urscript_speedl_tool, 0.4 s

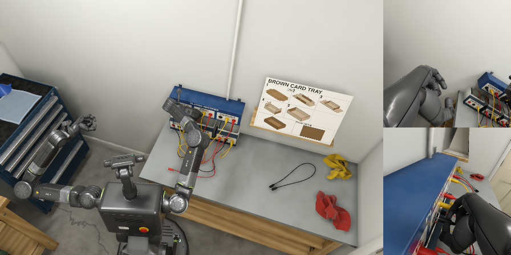R 19 1374 1099, 27 89 36, 92 -14 -35, 2, tips 18 34 106, 19 56 108, 6 46 62, -10 43 55, -22 42 51. L -530 1231 935, 87 42 24, 27 0 -96, 10, tips 17 -29 106, 18 -65 108, 6 -43 74, -10 -40 66, -21 -39 60. Base. Camera 1602, -1 81 59, 100 1 0

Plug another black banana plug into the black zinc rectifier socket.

speedl(in_tool([0.002, -0.001, 0.000, 0.00, 0.00, 0.00]), a=5) # right
rq_move(255) # right
set_thumb([0.000, 0.009, -0.005]) # right
set_index([0.000, -0.007, -0.005]) # right
set_middle([0.000, -0.003, 0.003]) # right
set_ring([0.000, 0.000, 0.000]) # right
set_little([0.000, 0.000, 0.000]) # right
speedl(in_tool([0.000, 0.001, -0.001, 0.00, 0.00, 0.00]), a=5) # left
rq_move(230) # left
set_thumb([0.000, 0.000, 0.000]) # left
set_index([0.000, 0.000, 0.000]) # left
set_middle([0.000, 0.000, 0.000]) # left
set_ring([0.000, 0.000, 0.000]) # left
set_little([0.000, 0.000, 0.000]) # left
set_base([0.000, 0.000, 0.000])
